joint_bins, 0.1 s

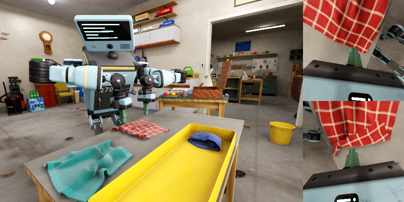R joints 125 29 -99 106 92 -76 -35, 483 -79 71, -2 11 -99, 94 35 2, 0. L joints 117 39 -93 131 77 -83 23, 390 111 61, 7 -9 -99, -93 -36 -3, 0. Torso joints 295. Base. Camera 1165 -348 302, -83 54 -18, 55 84 -2

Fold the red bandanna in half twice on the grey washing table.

125 125 131 113 134 127 115 0 128 125 130 112 133 128 114 0 128 128 128 128
